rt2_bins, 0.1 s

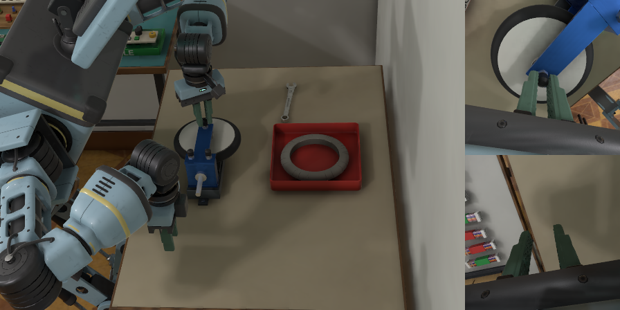R 359 -340 168, 0 0 -100, 1 100 0, 30. L 375 79 136, 0 0 -100, -89 -46 0, 13. Base. Camera 679 -1379 1322, -12 74 -66, 99 9 -9

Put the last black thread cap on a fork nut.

0 128 128 128 128 128 128 186 127 128 128 128 128 128 189 128 128 128
